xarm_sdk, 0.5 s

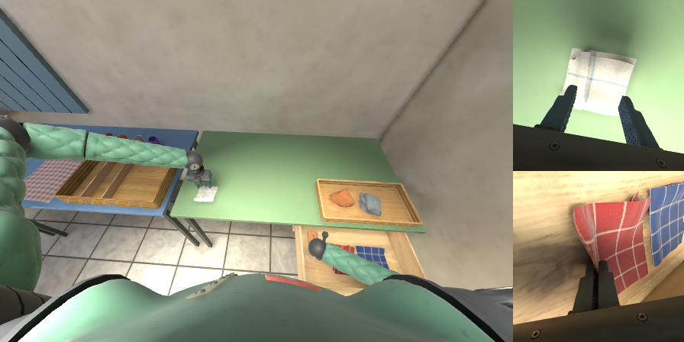R 326 -410 662, -4 -61 -79, -5 -79 61, 3. L 638 286 880, 0 0 -100, -4 -100 0, 54. Base. Head 0 52. Camera 135 0 1666, 61 0 -79, 0 -100 0
right.set_servo_cartesian([325.8, -410.4, 661.6, 142.4, 0.0, -3.4])
right.set_gripper_position(24)
left.set_servo_cartesian([638.3, 286.1, 880.4, -179.9, 0.2, -2.1])
left.set_gripper_position(415)
base.move(0.0, 0.0, 0.0)
head.move(0.0, 52.1)

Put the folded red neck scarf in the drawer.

right.set_servo_cartesian([326.2, -402.8, 659.0, 141.9, 0.0, -3.4])
right.set_gripper_position(0)
left.set_servo_cartesian([638.4, 285.9, 880.4, -179.9, 0.2, -2.1])
base.move(0.0, -0.1, 0.0)
head.move(0.2, 52.0)
